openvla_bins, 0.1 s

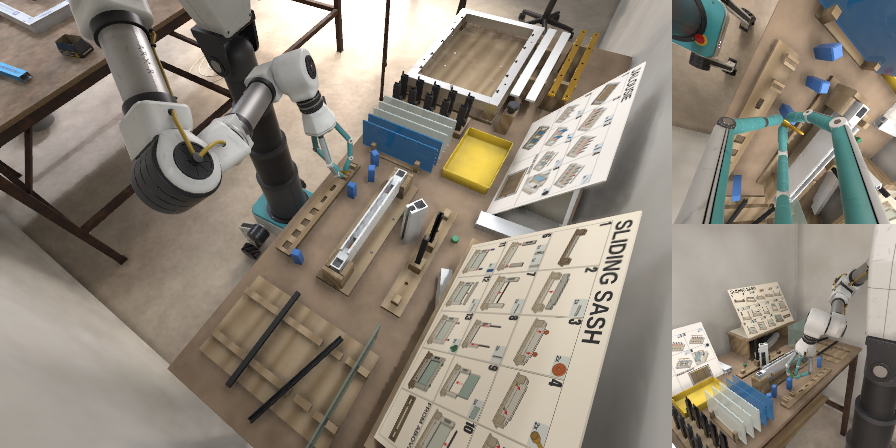R 15 -147 896, 34 62 71, 77 24 -59, 8, tips 0 -8 198, 10 4 199, -11 4 199. Base. Camera 1590, -7 -50 -86

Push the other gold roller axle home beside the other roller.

125 144 119 134 120 132 0 128 128 128 128 128 128 128 128 128 128 128 128
